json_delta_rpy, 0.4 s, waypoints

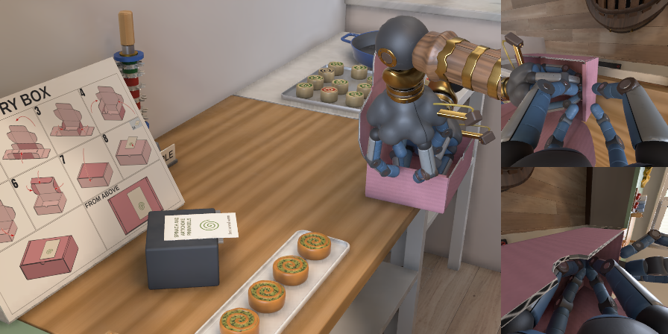R 495 5 21, -4 83 -56, 69 43 59, 0, tips 0 -7 178, 8 3 179, -1 13 179, -8 2 179. L 492 42 93, 3 -44 -90, -73 60 -32, 45, tips 0 33 178, 31 0 178, 0 -31 178, -31 0 178. Base. Camera 158 1192 647, 45 -78 -43, -87 -50 -1

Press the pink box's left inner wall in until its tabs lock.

{"right": {"position": {"x": 0.2, "y": -2.1, "z": -11.1}, "rotation": {"roll": -0.8, "pitch": 0.1, "yaw": -0.3}, "thumb": {"thumb_x": 0.0, "thumb_y": 23.8, "thumb_z": -16.2}, "index": {"index_x": -34.9, "index_y": -2.2, "index_z": -25.4}, "middle": {"middle_x": 0.3, "middle_y": -35.3, "middle_z": -24.9}, "ring": {"ring_x": 34.0, "ring_y": -2.2, "ring_z": -26.1}}, "left": {"position": {"x": 1.2, "y": 10.0, "z": 5.0}, "rotation": {"roll": 13.4, "pitch": 1.0, "yaw": 0.4}, "grip": 0.25, "thumb": {"thumb_x": 0.0, "thumb_y": 1.6, "thumb_z": 0.9}, "index": {"index_x": 3.8, "index_y": 0.0, "index_z": 1.5}, "middle": {"middle_x": 0.0, "middle_y": -3.8, "middle_z": 1.5}, "ring": {"ring_x": -3.9, "ring_y": 0.0, "ring_z": 1.5}}, "base": {"forward": 0.1, "left": 0.0, "turn_left": 0.0}}
